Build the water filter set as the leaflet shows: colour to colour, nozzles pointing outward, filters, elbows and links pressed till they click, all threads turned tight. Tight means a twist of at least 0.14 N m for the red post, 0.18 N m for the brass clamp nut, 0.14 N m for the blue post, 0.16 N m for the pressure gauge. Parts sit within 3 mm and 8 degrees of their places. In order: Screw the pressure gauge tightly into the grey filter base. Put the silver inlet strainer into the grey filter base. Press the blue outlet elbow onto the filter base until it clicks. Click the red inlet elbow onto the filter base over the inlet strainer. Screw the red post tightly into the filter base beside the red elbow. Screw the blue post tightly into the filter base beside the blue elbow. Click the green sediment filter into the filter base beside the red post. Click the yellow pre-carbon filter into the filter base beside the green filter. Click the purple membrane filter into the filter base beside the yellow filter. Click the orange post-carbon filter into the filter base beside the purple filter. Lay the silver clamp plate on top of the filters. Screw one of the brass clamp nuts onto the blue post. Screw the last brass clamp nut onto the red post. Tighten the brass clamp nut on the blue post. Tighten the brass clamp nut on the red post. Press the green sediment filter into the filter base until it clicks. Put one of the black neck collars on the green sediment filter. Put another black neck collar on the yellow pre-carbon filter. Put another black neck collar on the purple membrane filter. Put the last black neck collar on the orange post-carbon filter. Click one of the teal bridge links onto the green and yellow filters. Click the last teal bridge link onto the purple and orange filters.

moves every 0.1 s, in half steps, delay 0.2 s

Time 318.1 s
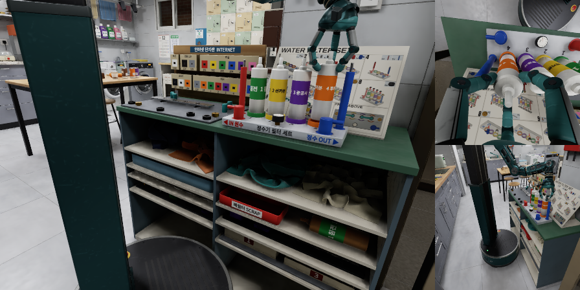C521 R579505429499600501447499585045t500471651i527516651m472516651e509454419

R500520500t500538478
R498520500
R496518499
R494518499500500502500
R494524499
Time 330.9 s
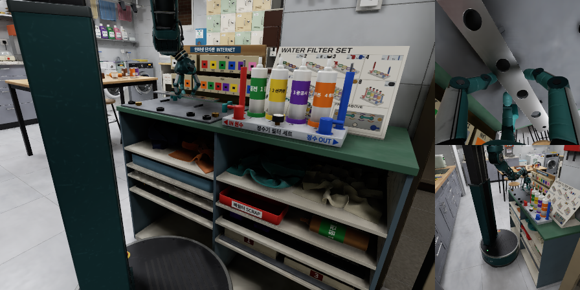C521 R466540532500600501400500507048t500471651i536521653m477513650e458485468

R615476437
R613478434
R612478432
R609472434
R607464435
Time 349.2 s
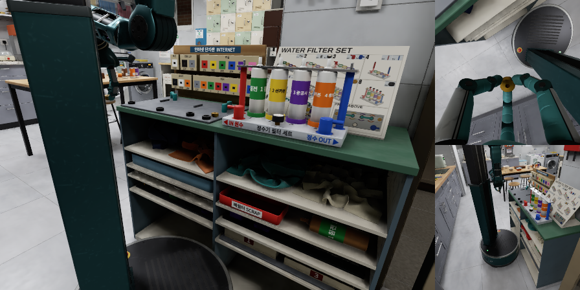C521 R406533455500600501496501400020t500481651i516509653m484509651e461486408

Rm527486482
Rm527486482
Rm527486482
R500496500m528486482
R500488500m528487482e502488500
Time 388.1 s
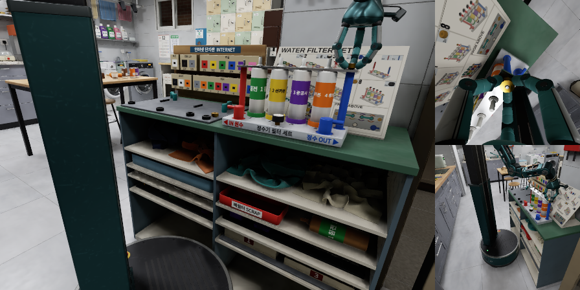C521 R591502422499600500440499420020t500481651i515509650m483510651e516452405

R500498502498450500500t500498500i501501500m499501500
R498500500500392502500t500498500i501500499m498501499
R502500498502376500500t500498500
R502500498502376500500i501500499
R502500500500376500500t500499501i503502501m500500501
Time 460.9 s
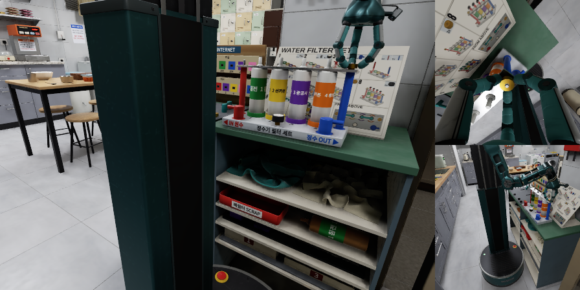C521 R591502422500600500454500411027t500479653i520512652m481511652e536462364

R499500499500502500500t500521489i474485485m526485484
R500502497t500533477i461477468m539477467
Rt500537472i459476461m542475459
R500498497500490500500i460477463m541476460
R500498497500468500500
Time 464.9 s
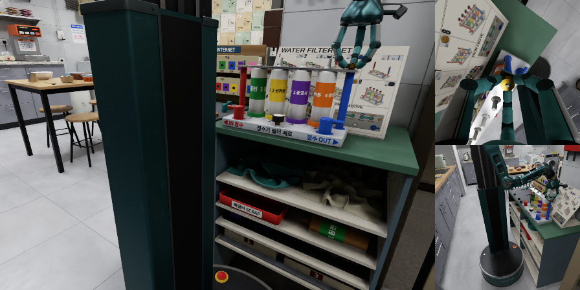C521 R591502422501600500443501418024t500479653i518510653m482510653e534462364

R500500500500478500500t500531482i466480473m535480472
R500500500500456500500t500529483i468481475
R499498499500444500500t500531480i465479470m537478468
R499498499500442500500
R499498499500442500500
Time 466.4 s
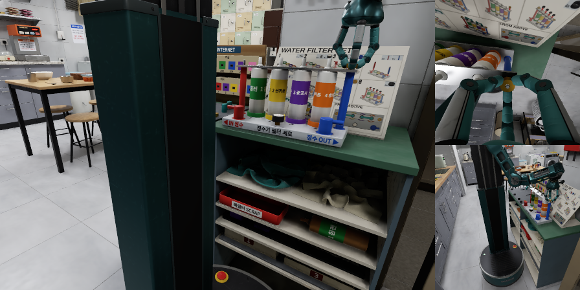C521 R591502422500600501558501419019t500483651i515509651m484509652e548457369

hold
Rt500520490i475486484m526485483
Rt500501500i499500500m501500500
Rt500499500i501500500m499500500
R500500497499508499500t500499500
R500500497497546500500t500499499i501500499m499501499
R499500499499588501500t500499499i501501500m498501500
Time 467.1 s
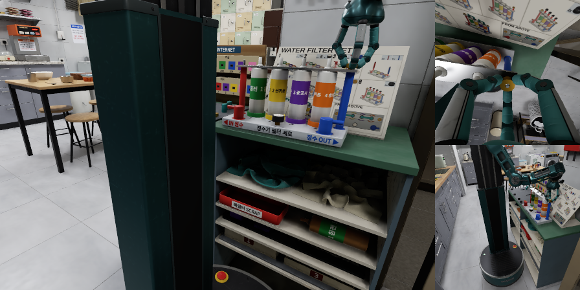C521 R591502422500600501560501420023t500480652i517510652m482510653e549456370

R499500499501610501500t500496499i504503500m495503500
R499500499501606499500t500494500i505503500m496502500
R499498501501568499500t500494501i504502501
Rt500498501
hold
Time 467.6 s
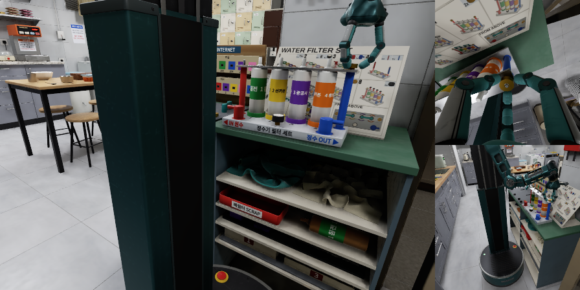C521 R591502421500600500494500400032t500475651i521512652m478513652e540461365

hold
hold
hold
hold
hold
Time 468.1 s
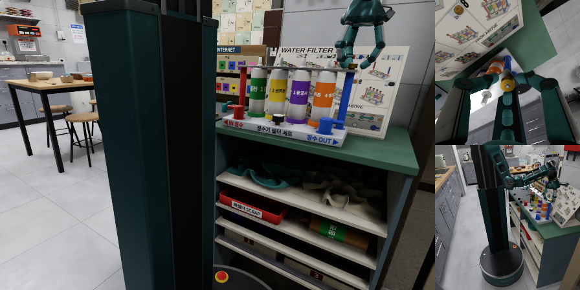C521 R591502422500600500483500402036t500473652i523513653m477513652e538461365

R500482500t500496500i504502500m496502501
R496462496
R475454480500488500500t500497500
R447466466500474500500m499501500
R416494465500460500500
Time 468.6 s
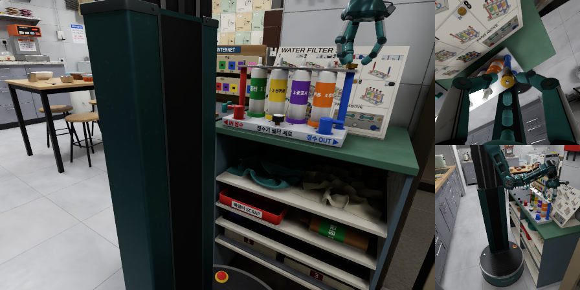C521 R591498422500600500483500401042t500470652i525514653m475514653e538461365

R394522474500450500500
R386546494499450501500
R393558511499456501500
R407560516499466501500
R423554514500474500500
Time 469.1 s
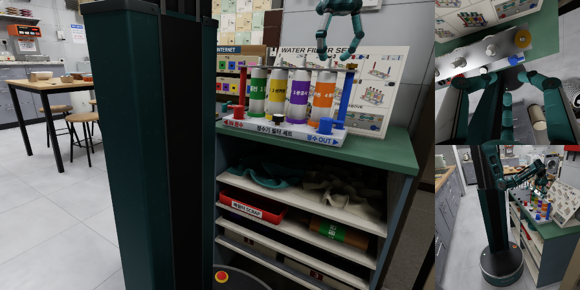C521 R569498415501600501518501402044t500470652i526515653m474515653e526465357

R447542508501482501500
R469532504501488501500
R486518501501494501500
hold
hold
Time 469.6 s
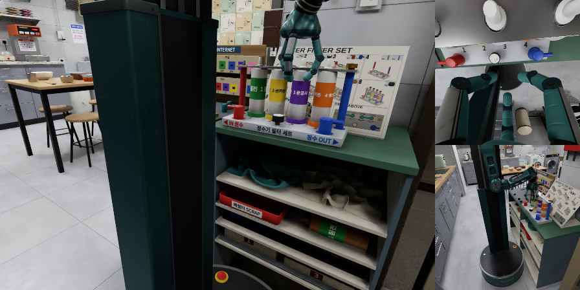C521 R551511418501600500539500408044t500470652i526515653m474515653e518466351

hold
B499500500
B492500500
R500500500 B480500500
B465500500
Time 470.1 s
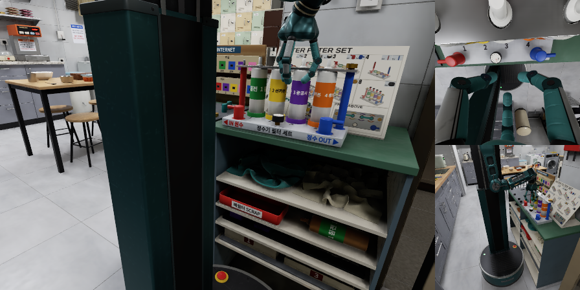C521 R551512418500600501540501408044t500470652i526515653m474515653e518466350

B452500500
B443500501
R493500505 B439500501
B438500501
B442500500
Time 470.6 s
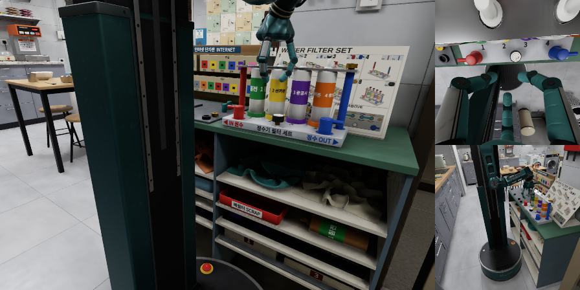C521 R535512429500600501540501408044t500470652i526515653m474515653e502466361

B450500500
B461500500
B474500500
hold
hold
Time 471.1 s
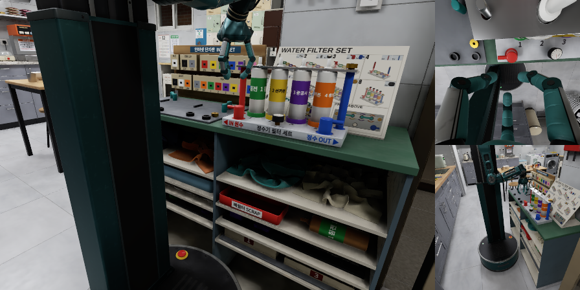C521 R510512444501600501540500409044t500470652i526515653m474515653e478466376

hold
hold
hold
hold
hold
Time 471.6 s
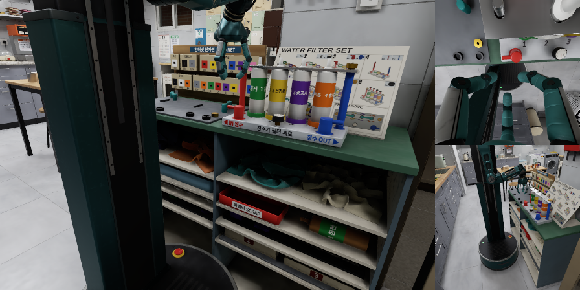C521 R509512445500600501540501408044t500470652i526515653m474515653e476466377

hold
hold
R493504505500496500500
R479514514500488500500
R463542529501476499500
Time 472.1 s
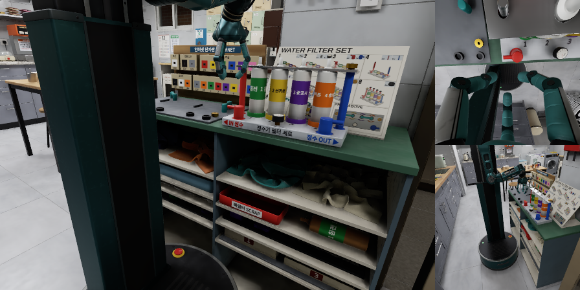C521 R509512445500600501540501408044t500470652i526515653m474515653e476466377

R455568543500464500500
R459584563500450500500
R470584581500442500500
R489572587501444501500
R505556580501452501500
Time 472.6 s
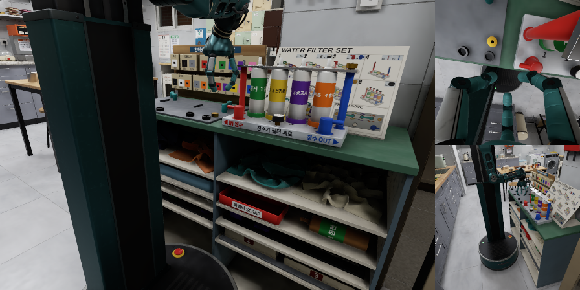C521 R500525454501600500563500422044t500470652i526515653m474515653e478465383

R511542559501466501500
R507530534500480500500
R505516513
R501506501
hold
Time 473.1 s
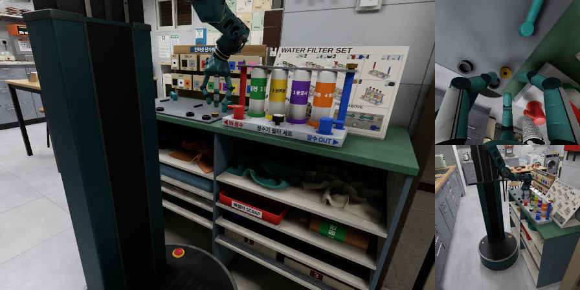C521 R500539472500600500587500450044t500470652i526515653m474515653e489458406

hold
R500500500500498500500
hold
hold
R500498500
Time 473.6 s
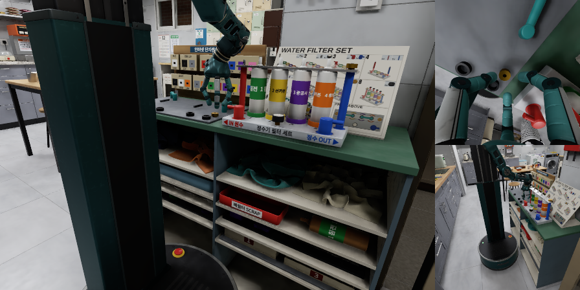C521 R500540472500600501587500451044t500470652i526515653m474515653e489457408

hold
hold
R496512499
R493522499
R493530499500502500500
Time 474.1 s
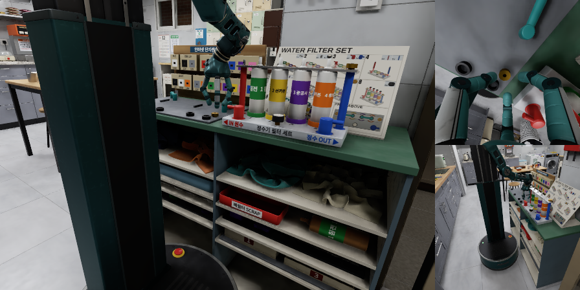C521 R500540472500600501588500452044t500470652i526515653m474515653e489457408

R494530500
R496530499
R499526499t500503500i497498500m503498500
R500520500t500505500i495497500m505497500
R501512499
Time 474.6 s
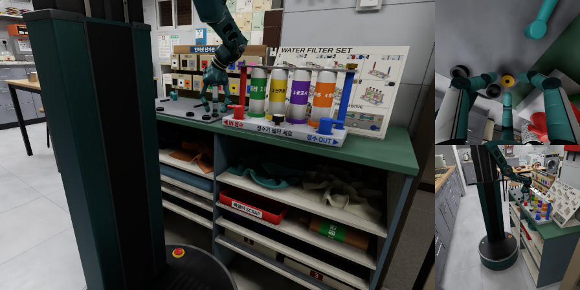C521 R498547472500600500587500451044t500470652i526515653m474515653e490456411

Rt500505500i495497500m505497500
Rt500505500i495497500m505497500
R500504500t500505500i495497500m505497500
Rt500505500i495497499m506497499
Rt500500501i499499499
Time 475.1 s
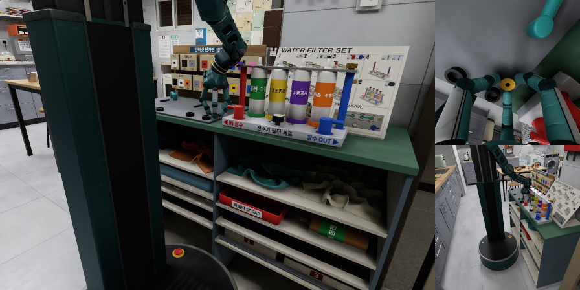C521 R498549471500600500587500451031t500477652i520512653m478513653e491454413

Rt500499500
Rm506497499
hold
R502504504501500501500
hold
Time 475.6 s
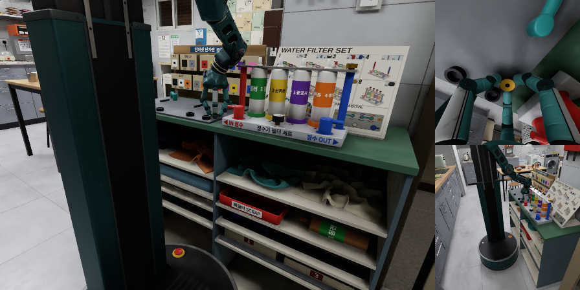C521 R498549471500600500587500451028t500478653i518510652m479512653e491454414

Rm506496499
R500504503
hold
Rm507496499
hold
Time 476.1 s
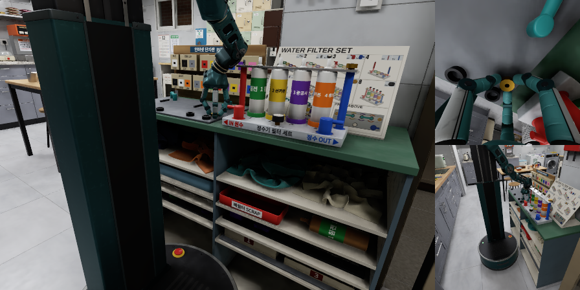C521 R498549471499600499587500451028t500478653i518510652m479512654e492454414

Rm507496499
Rm508495499
Rm508495498
Rm509495498
hold
R502504504m509495498
R500494506
R499478504t500505498i496498498m507496496
R492456506500494500500t500514494i485491492m515492491
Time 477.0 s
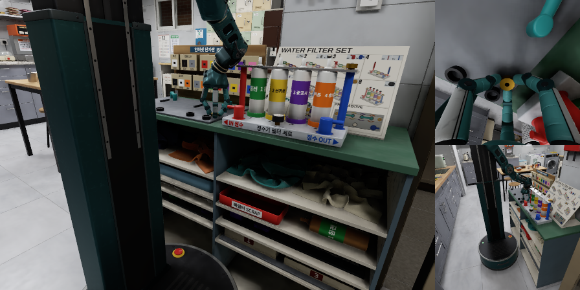C521 R499549471500600500587500451025t500478653i518510652m484509654e492454414

R484438512500490500500t500519491i478487487m520489487
R473420524501488499500i478487487m520488487
R466410534500488500500t500520490i476486485m522487485
R462402541500488500500t500523488i474484483m525486482
R458400543500486500500i473484482m526485482
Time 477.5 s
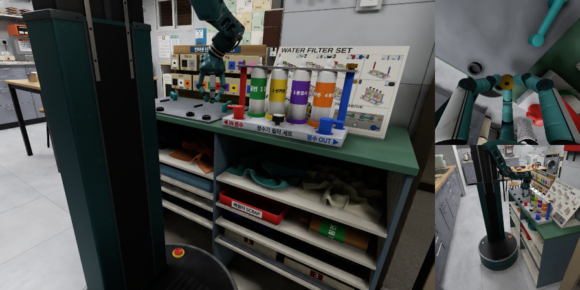C521 R494534475500600501590500457020t500479652i517510651m487507652e488457409

R458400540499486501500t500524487i474484482
R459398539499488501500i474484482m525486482
R462396539500490500500i474483482
R465398536500492500500i474483482
R470408530i474483482
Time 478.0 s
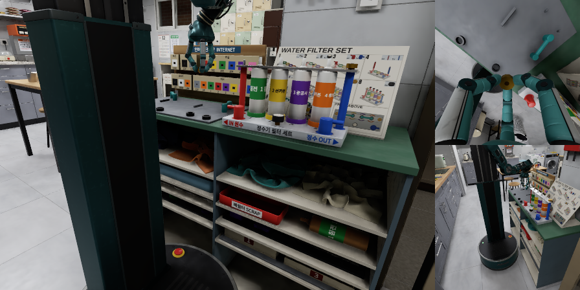C521 R484508486500600500595500468020t500479652i516509651m487507652e484454415

R477424525499496501500i474483482
R484450518i474483482m525486483
R489472512500498500500i474482482
R493490505i474482482
Ri474482482
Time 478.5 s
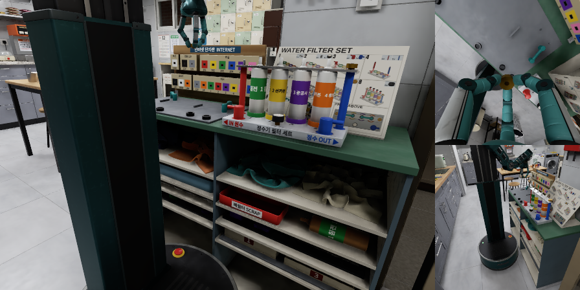C521 R478488493500600500596500472020t500479652i516509651m487507652e483448425

R500500500i475482482
Ri475482482m524486483
Ri475482481 B501500500
Ri475482481 B508500500
Ri475481481 B520500500
Rt501524487i475481482 B535500500
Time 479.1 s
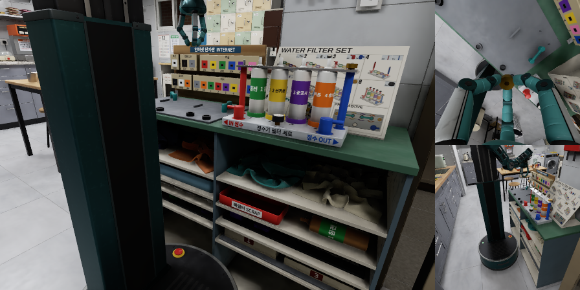C521 R477487493500600500596500472020t500479652i516509651m487507652e483448426

Rt501524487i475481482 B547500500
Rt501522489i478482485m521487487 B556500500
Rt501518492i483485489m516490491 B561500499
Rt501518491i483485489m516490491 B562500499
Rt501518491i483484488m516490490 B559500500
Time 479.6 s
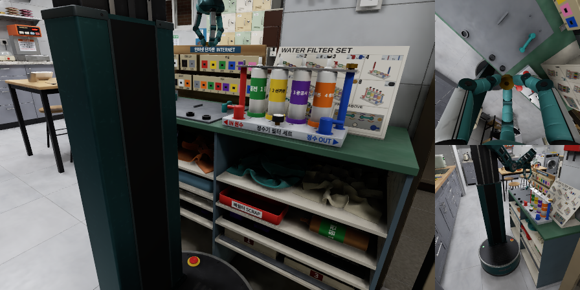C521 R496487481500600500596500472020t500479652i516509651m487507652e499448416

Rt501518491i483484488m516490490 B551500500
Rt501518491i483484488m516490490 B540500500
Rt501518491i483484488 B526500500
Rt501518491i483484488 B512500500
Rt501518491i483484488m516490491 B502500495
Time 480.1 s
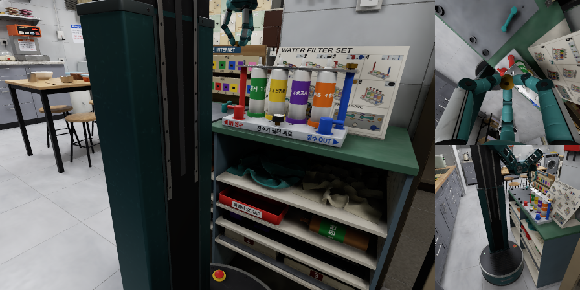C521 R519487467500600500596501472020t500479652i516509651m487508652e523448400

Rt501519491i483484488m515490491 B499500488
Rt501519491i483484488m515490491 B499500485
Rt501519491i483484488m515490491
Rt501519491i483483488m515490491
Rt501519491i483483488
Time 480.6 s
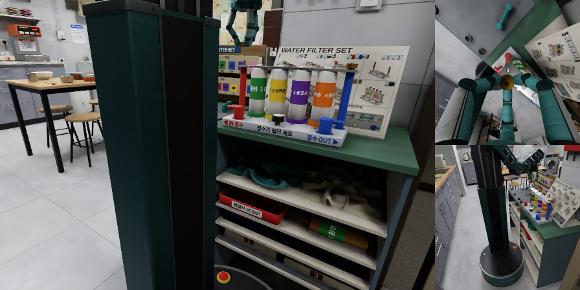C521 R522488466500600500595500469020t500479652i516509651m487508652e526448398

Rt501519490i483483487m515490491
Rt501519490i483483487m515491491
Rt501519491i483483488
Rt501519491i483483488
Rt501519491i483483488m514491492
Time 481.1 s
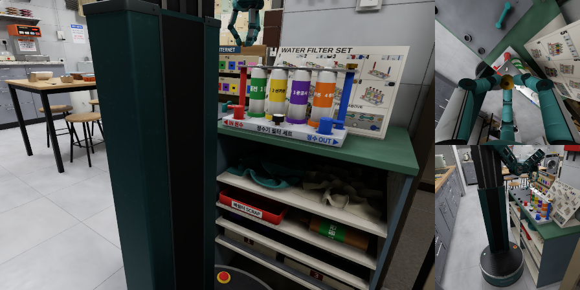C521 R523488466500600500595500469020t500479652i516509651m487508652e527448398

Rt501519491i483483488m514491492
Rt501519491i483483488m514491492
Rt501519491i483483488m514491492
Rt501519490i483483487m514491492
R498498499500498500500t501519490i483483487m514491492
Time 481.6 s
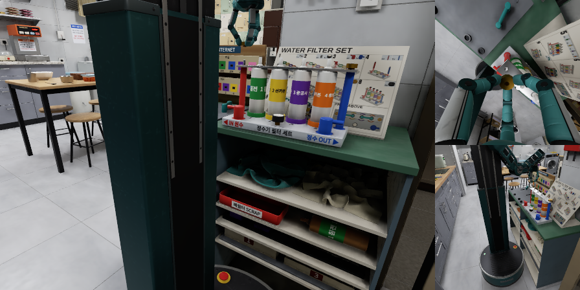C521 R523487466500600500595500469020t500479652i516509651m487508653e527448398

R498512499500492500500t501519490i483482487m514491492
R496532502500488500500t501519490i483482487m514491492
R496538502500490500500t501519490i482482487m514491492
R499532502500492500500t501519490i482482487m513491492
R500518500t501519490i482482487m513491492
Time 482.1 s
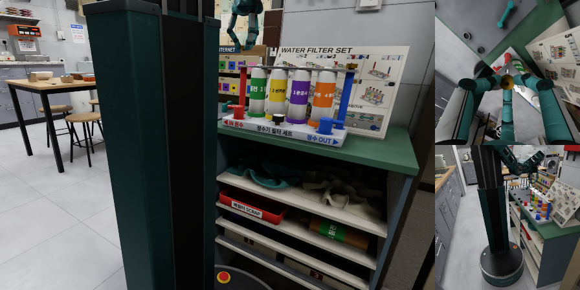C521 R522492466500600500597500474020t500479652i516509651m487508653e526448398

R500506500500498500500t501519490i482482487m513491492
Rt501519490i482482487m513491492
Rt501519490i482482487m513491492
R500500500t501519490i482482487m513491492
Rt501519490i482482487m513491493
Rt501519490i482482487m513491493
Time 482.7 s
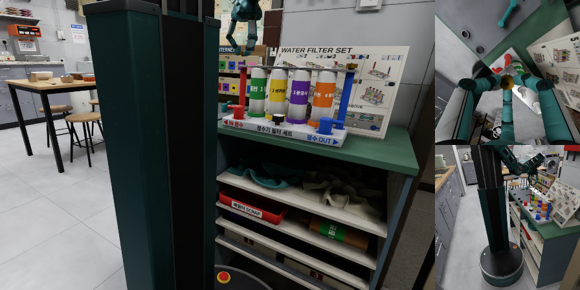C521 R522495466500600500597500477020t500480652i516509651m486508653e526448398

Rt501519490i482482487m513491493
Rt501519490i482482487m513491493
Rt501519490i482482487m513491493
Rt501519490i482482487m513491493
R501500498t501519490i482482487
R504502498t501519490i482481487m513492493
R505506497t501520490i482481487m513492493
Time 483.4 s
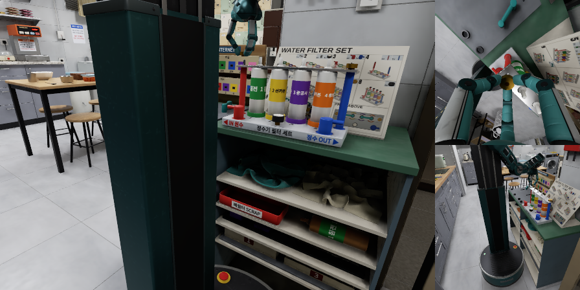C521 R522495466500600500597500477020t500480652i516509651m486508653e526448398

R504508498t501520490i482481487m513492493
R501512498t501520490i482481487m513492493
R500514500t501520490i482481487m513492493
R500516500t501520490i482481487m513492493
R500516500t501520490i481481486m513491493
